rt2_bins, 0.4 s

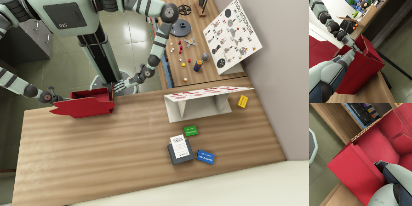R 398 -156 812, 0 -17 -98, 6 98 -17, 81, tips 13 -31 89, 18 110 89, 3 111 90, -11 111 88. L 368 208 880, 4 -26 -97, -11 96 -26, 24, tips 46 -87 63, 22 -120 81, 4 -128 87, -15 -122 82. Base. Camera 830 279 1754, -36 8 -93, 19 98 2

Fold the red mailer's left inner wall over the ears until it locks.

0 129 128 128 128 128 128 0 128 128 128 128 128 128 129 128 128 128 128 128 137 89 133 128 128 115 175 128 128 128 128 128 128 127 127 127 128 128 128 128 128 128
